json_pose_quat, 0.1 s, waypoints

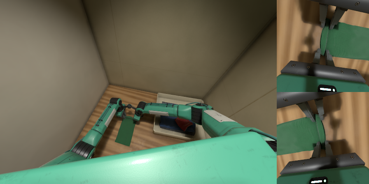R 509 -38 16, 5 27 -96, 92 -40 -6, 16. L 544 49 15, -13 -21 -97, -92 39 4, 17. Base. Head -9 52. Camera 130 -12 880, 61 -9 -79, -15 -99 0
{"right": {"position": [0.509, -0.038, 0.016], "rotation": [0.100, -0.830, -0.539, -0.098], "gripper": 0.016}, "left": {"position": [0.544, 0.049, 0.015], "rotation": [0.115, 0.549, -0.826, 0.052], "gripper": 0.017}, "base": [0.000, 0.000, 0.000], "head": [-0.151, 0.902]}

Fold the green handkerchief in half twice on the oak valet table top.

{"right": {"position": [0.508, -0.038, 0.014], "rotation": [0.104, -0.831, -0.539, -0.095], "gripper": 0.014}, "left": {"position": [0.543, 0.050, 0.013], "rotation": [0.116, 0.548, -0.827, 0.047], "gripper": 0.014}, "head": [-0.149, 0.905]}
